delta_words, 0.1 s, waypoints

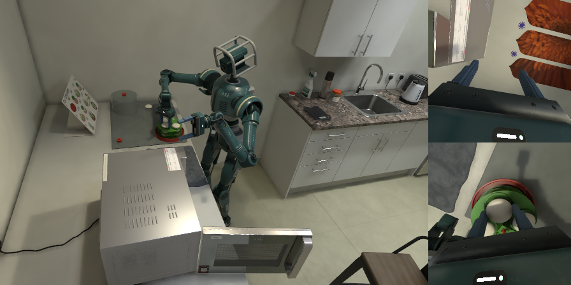R -215 1039 1587, 1 100 0, -89 1 45, 54. L -76 748 1101, -83 9 -55, -9 -100 -3, 88. Base. Camera 2056, 7 59 81, 99 -11 0

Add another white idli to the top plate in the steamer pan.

R down 9 tipaway 0 open 10 L right 1 tipnear 1 B500500500
